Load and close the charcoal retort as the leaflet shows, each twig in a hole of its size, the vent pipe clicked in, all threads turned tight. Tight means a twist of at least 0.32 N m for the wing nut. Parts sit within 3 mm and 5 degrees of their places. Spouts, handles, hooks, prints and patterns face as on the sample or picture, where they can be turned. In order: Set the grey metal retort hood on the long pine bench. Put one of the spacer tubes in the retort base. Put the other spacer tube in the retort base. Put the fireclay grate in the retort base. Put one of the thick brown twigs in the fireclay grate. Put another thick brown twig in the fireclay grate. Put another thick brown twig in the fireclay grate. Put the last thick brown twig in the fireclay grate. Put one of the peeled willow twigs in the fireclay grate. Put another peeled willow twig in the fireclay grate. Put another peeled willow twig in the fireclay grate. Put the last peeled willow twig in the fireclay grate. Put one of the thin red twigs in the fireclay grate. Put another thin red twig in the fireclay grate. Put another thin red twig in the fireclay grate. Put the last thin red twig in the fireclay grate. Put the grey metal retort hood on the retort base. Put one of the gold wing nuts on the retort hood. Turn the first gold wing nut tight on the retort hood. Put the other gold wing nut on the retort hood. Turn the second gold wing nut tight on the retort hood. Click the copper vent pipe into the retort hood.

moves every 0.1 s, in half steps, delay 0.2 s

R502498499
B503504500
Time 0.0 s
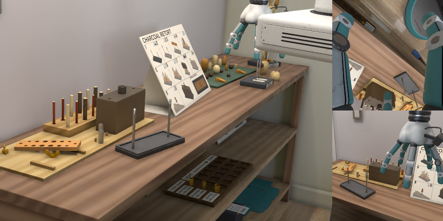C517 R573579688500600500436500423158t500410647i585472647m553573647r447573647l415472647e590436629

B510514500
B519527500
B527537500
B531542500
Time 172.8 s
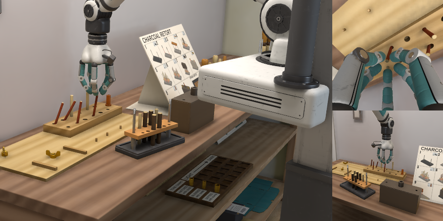C517 R450617676501600500407501537023t500480647i519494646m512516647r489515647l482494646e514495622

R487502495499500503500
R491496495t500506500i495502500m497496500r503496500l504502500
R497496499t500506500i495502500m497496500r503496500l504502500
Rt500506500i495502500m497496500r503496500l504502500
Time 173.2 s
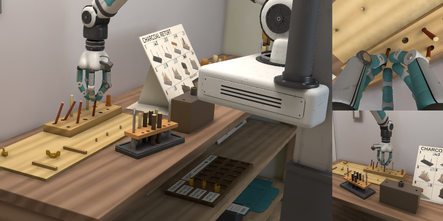C517 R447620675500600500407500537014t500486647i516495647m509513647r491512647l485495646e512498623

Rt500506500i495502500m496495500r503495500l505501500
Rt500503499i494502499m496495499r501498499l505501499
Rt500501499i493502499m495493501r501499499l506502500
Ri492502501l503501500
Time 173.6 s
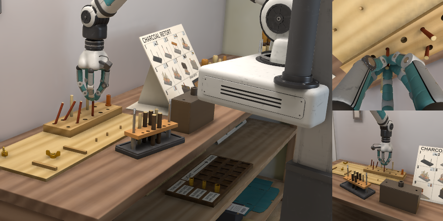C517 R447620675500600500407500537006t500491648i512497648m507509648r493510648l488496647e512498623

Rt500504498i491502500m497495496r502496498l503501498
Rt500508496i492502494m494491491r505493496l507502495
R504490498t500510495i491503491m493489490r507491494l510504493
R504476500m493490492
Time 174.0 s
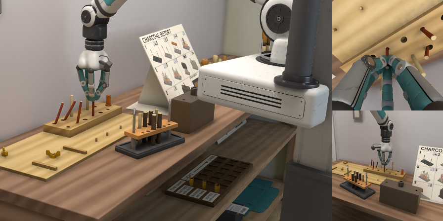C517 R447620675500600500407500537004t500490648i509497651m505508650r493509647l490496648e512498623

R503462501t500508496
R504456498
R506450484500504500500i492502495
R511450466500508500500
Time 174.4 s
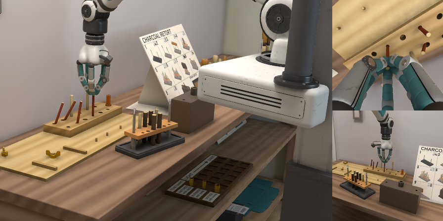C517 R447614675500600500407500537003t500492647i508498647m505508648r494508647l491497647e513496622

R519460441500514500500
R521472417500520500500
R506480413500522500500
R483484422500520500500i493502496m492490492r505491494
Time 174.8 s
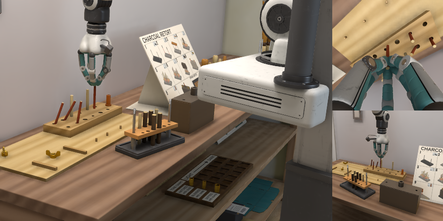C517 R450605666499600500411499545003t500492647i508497647m505508648r494508647l491497647e517486617

R453488436499520498500
R432490450497522499500
R432502463498518501500
R445516473500512500500
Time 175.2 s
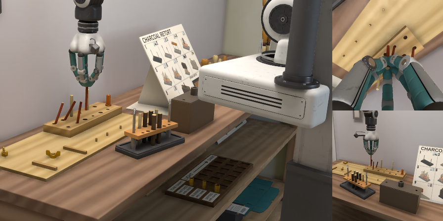C517 R441602649500600500420500560003t500491647i508497647m505508648r494508647l491497647e514482607

R468522484500508500500
R489520494i494503497l510503494
R500510500499502503500
hold
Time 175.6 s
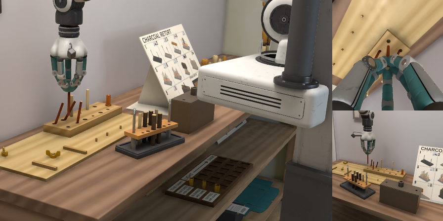C517 R432606645501600500424500565003t500491647i508497647m505508648r494508647l491497647e509487606

hold
hold
R502506499499500498500
R502516499496500497500
